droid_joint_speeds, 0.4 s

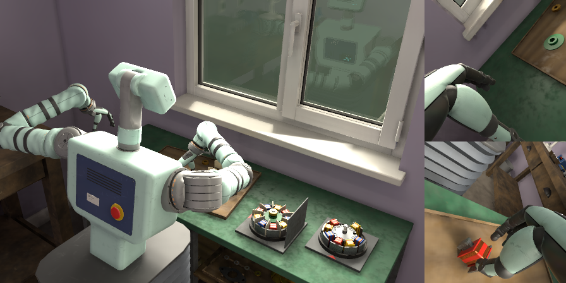R joints 78 9 -54 64 132 -113 -46, 430 100 832, 0 0 -100, -85 52 0, 20, tips 13 17 104, 13 62 105, 5 37 62. L joints -33 75 56 128 104 -83 44, 357 458 969, 0 0 -100, -100 0 0, 81, tips 13 10 103, 18 -89 104, 3 -90 105. Torso joints 190. Base. Camera -662 -787 1782, 72 50 -49, 58 -82 1

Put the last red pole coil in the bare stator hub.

[-0.06, -0.03, -0.01, -0.05, -0.08, 0.03, -0.08, 0.86, 0.000, 0.016, 0.000, 0.001, -0.017, -0.001, 0.000, 0.000, 0.000, 0.00, 0.00, 0.00, 0.00, 0.00, 0.00, 0.00, 0.00, 0.000, 0.000, 0.000, 0.000, 0.000, 0.000, 0.000, 0.000, 0.000, 0.000, 0.000, 0.000, 0.000]
